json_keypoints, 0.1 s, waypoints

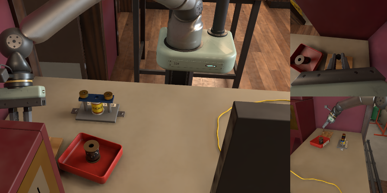R 716 -380 86, 61 14 -78, 23 -97 0, 15. Camera 1155 -41 601, -77 -8 -63, -11 99 1
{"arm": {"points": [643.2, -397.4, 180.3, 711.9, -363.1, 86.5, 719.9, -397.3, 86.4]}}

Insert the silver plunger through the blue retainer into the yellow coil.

{"arm": {"points": [643.4, -398.1, 210.4, 713.5, -370.4, 116.5, 718.3, -390.1, 116.5]}}
